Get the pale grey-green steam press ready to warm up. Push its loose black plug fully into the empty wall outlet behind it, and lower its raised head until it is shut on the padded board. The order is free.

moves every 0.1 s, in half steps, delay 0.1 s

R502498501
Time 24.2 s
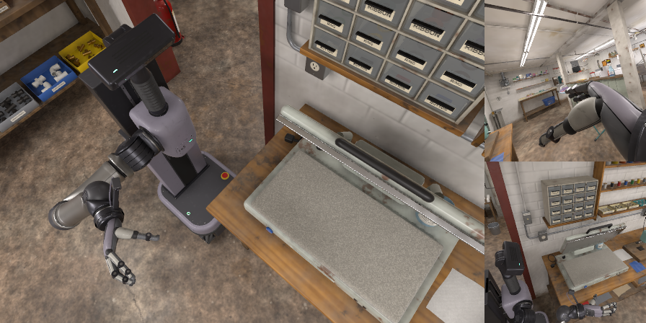C561 R431660281590523463472465411080t513490603i518589604m503590605r489590602e343710324

R502496501
R502490501e500492500
R501480503e499480502
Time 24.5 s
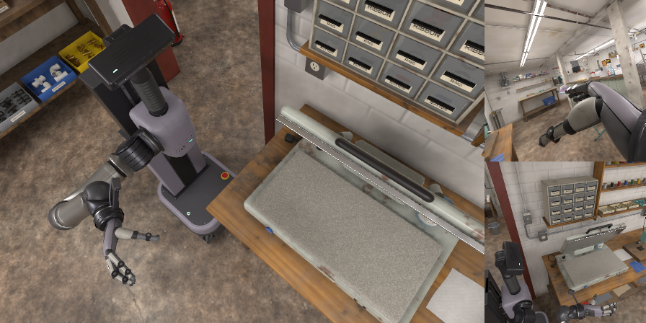C561 R431660281590523463472465411080t513490603i518589604m503590605r489590602e344710324

R501468503e497468501
R501456503e497458501
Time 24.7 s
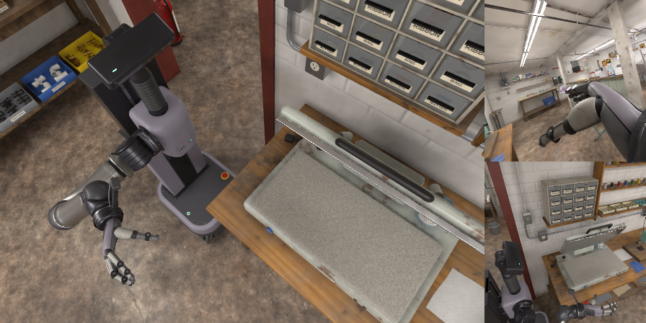C561 R431659281590523463472465411080t513490603i518589604m503590605r489590602e344709324

R502446501e500450500
R502436501e503442497
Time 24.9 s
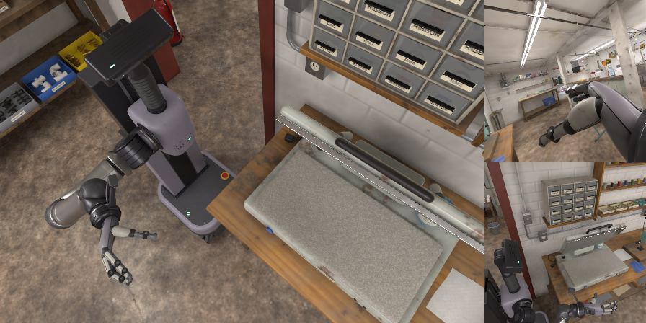C561 R431657281590523463472465411080t513490603i518589604m503590605r489590602e344706324

R502436501e503442497
R501440503e503444499
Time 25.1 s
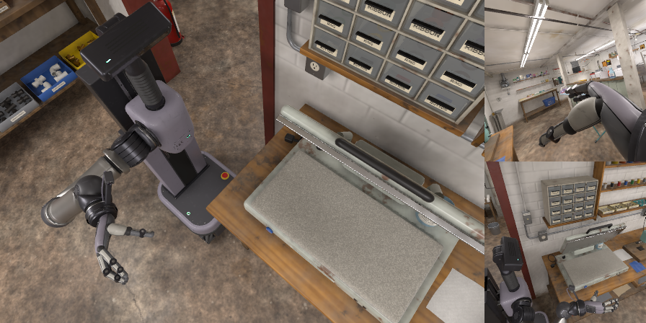C561 R431652281590523463472465411080t513490603i518589604m503590605r489590602e344701323

R503444503e500448500
R503446503e500448500
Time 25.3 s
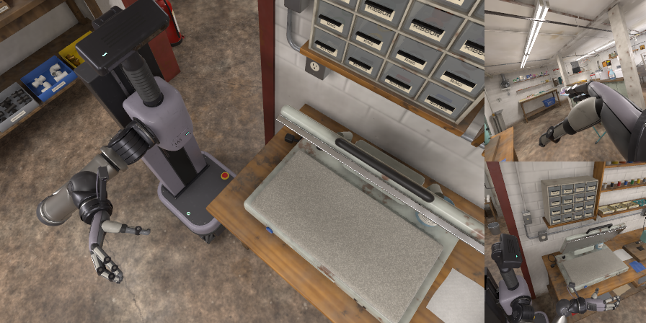C561 R431646281590523463472465411080t513490603i518589604m503590605r489590602e344696323

R504444502e500448500
R502448501e500448500
